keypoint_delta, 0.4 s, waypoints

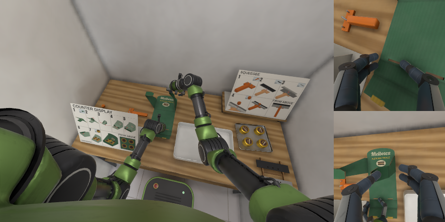R 58 702 586, -1 92 39, 99 8 -15, 39, tips 0 -27 145, 12 29 147, -12 28 146. L -93 890 423, -35 83 43, 93 36 5, 47, tips 0 32 146, 12 -32 147, -12 -32 147. Base. Head 12 58. Camera 922, 0 85 53, 100 0 0

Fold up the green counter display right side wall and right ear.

R513476453556494524541472523t500504501i500497500m500497500 L500506499504504499490496499t500508500i500500500m500500500 B500500500
